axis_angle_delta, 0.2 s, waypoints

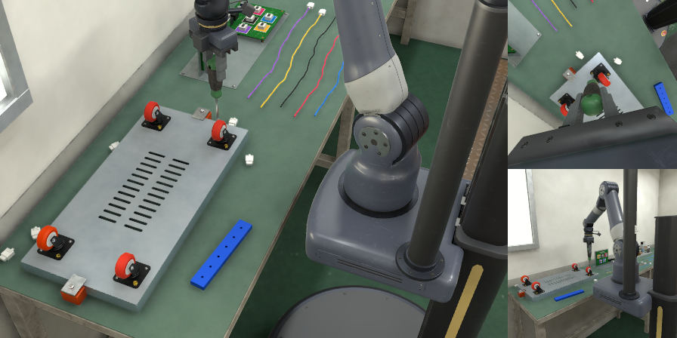R 482 -118 185, -1 0 -100, -91 42 1, 31. Base. Camera -57 944 1049, 27 -66 -70, -92 -39 0

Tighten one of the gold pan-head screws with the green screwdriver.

position: 0.1 -0.1 0.1; rotation: 0.01 -0.01 1.00 28.5; gripper: 2.1
